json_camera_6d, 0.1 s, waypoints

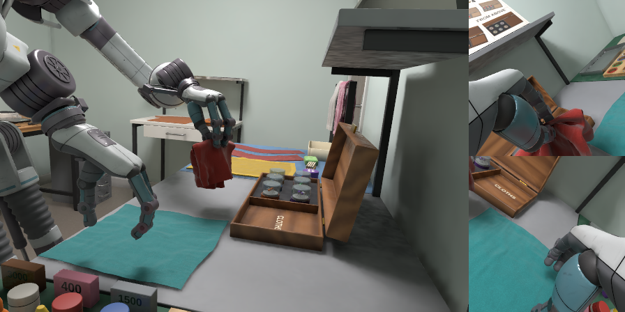R -204 110 561, -6 97 22, 98 10 -17, 75, tips 21 11 153, 30 105 155, 6 106 155. L -46 -35 799, 26 96 -10, -67 25 70, 0, tips 22 -48 152, 30 -69 154, 5 -67 154. Camera 1096, 6 -97 -22
{"right": {"position": [-0.204, 0.110, 0.561], "rotation": [0.192, -0.205, 0.960, 0.980, 0.100, -0.174], "gripper": 0.075, "thumb": [0.021, 0.011, 0.153], "index": [0.030, 0.105, 0.155], "middle": [0.006, 0.106, 0.155]}, "left": {"position": [-0.046, -0.035, 0.799], "rotation": [-0.698, 0.118, -0.706, -0.666, 0.254, 0.701], "gripper": 0.000, "thumb": [0.022, -0.048, 0.152], "index": [0.030, -0.069, 0.154], "middle": [0.005, -0.067, 0.154]}}

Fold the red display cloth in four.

{"right": {"position": [-0.204, 0.110, 0.561], "rotation": [0.192, -0.206, 0.960, 0.980, 0.100, -0.174], "gripper": 0.075, "thumb": [0.022, 0.011, 0.153], "index": [0.030, 0.105, 0.155], "middle": [0.006, 0.106, 0.155]}, "left": {"position": [-0.037, -0.032, 0.790], "rotation": [-0.647, 0.131, -0.751, -0.697, 0.298, 0.652], "gripper": 0.000, "thumb": [0.022, -0.057, 0.149], "index": [0.030, -0.062, 0.152], "middle": [0.006, -0.064, 0.152]}}
